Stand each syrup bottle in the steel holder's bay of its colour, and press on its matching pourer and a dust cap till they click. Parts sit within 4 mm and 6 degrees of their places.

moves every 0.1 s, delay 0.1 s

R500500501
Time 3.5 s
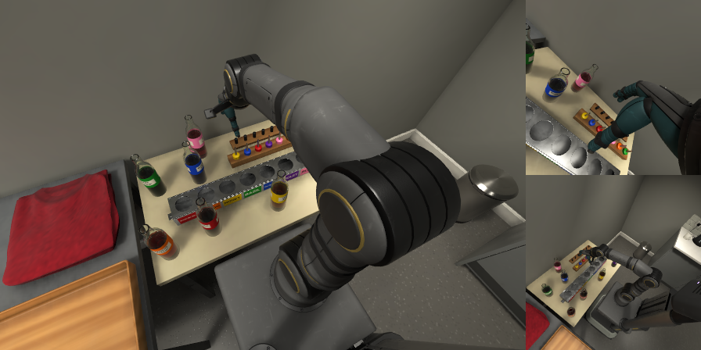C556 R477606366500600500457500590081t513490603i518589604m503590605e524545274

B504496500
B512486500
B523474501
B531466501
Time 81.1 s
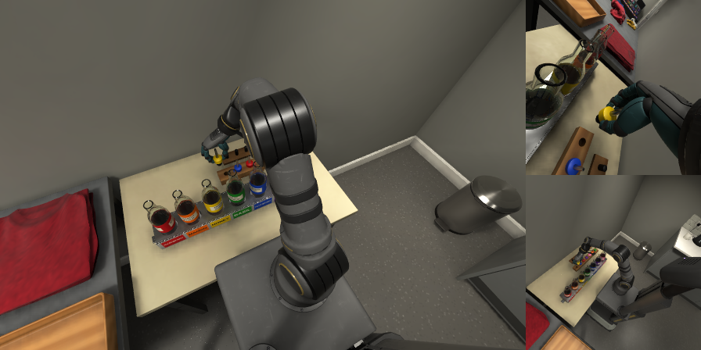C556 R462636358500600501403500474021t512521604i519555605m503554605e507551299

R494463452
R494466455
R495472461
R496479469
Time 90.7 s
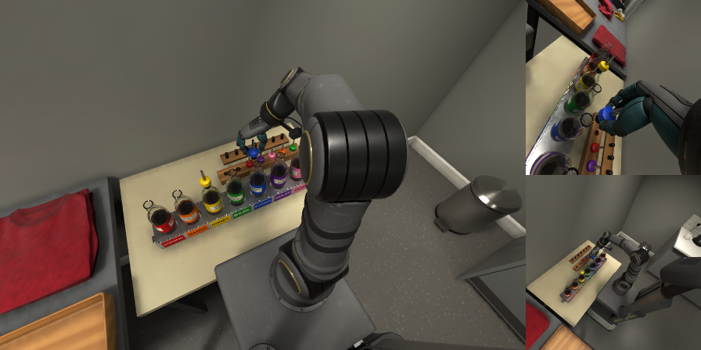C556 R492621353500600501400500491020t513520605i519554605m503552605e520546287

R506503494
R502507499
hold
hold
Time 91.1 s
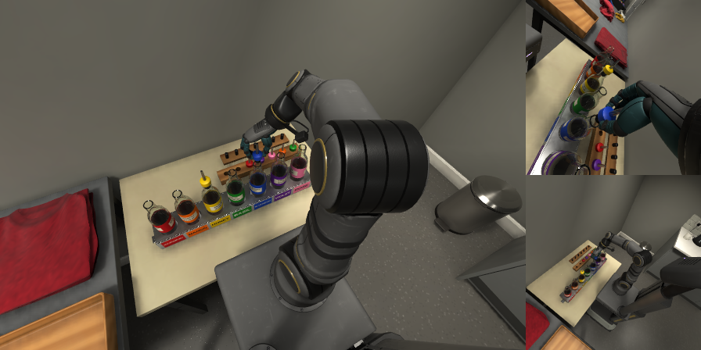C556 R495621350500600500400500491020t513520605i519554605m503552605e523545283

R500500500
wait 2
R500503501t504526491i498481493
R500506502
R500509502
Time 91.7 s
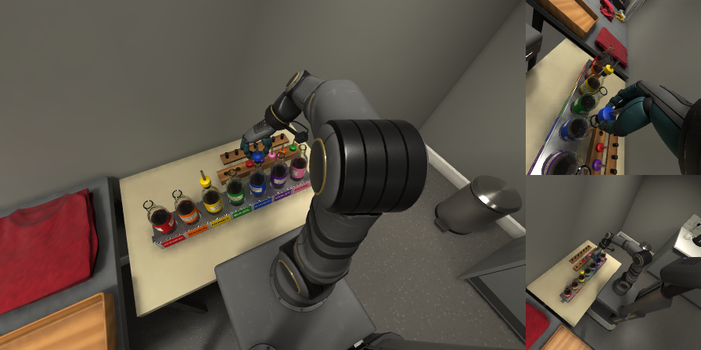C556 R494622350500600500400500491020t513520605i519554605m503552605e523545283

R500509501
R500511501
R500512500
R500513501
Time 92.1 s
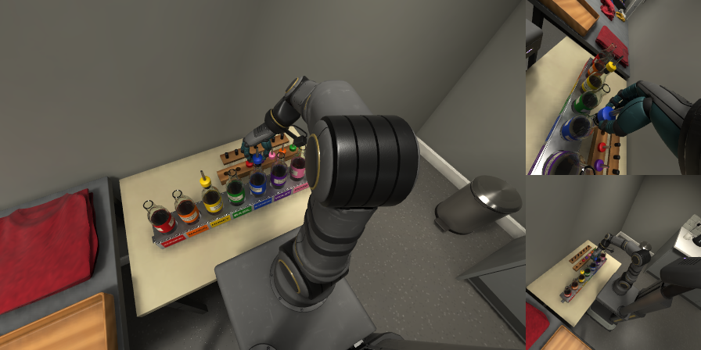C556 R494626350500600500400500491020t513520605i519554606m503552605e522545286

R500513500
R500514501
R500513500
R501512500
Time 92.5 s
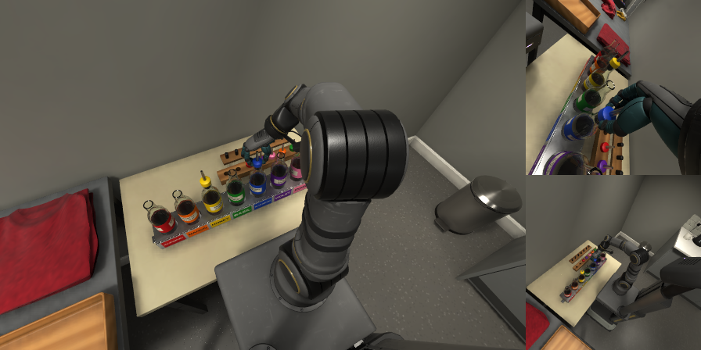C556 R494630351499600500400500491020t513520605i519554606m503552605e520546288

R501514500
R501514500t502526491i498482493
R501513500
hold
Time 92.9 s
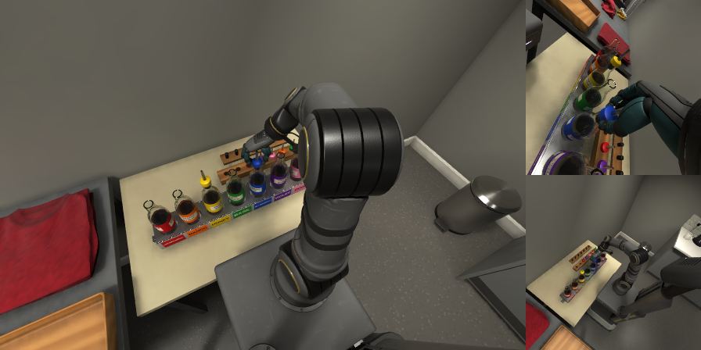C556 R494631351499600501400499491020t513520604i518553605m503552604e520546289

hold
R501505500
R502499500
R501496500
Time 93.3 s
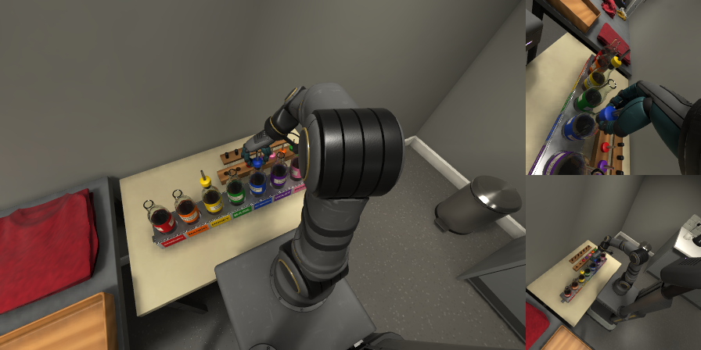C556 R494631350500600500400500491020t513519604i518553605m503552604e520546288

R501493501
hold
R500494501
hold
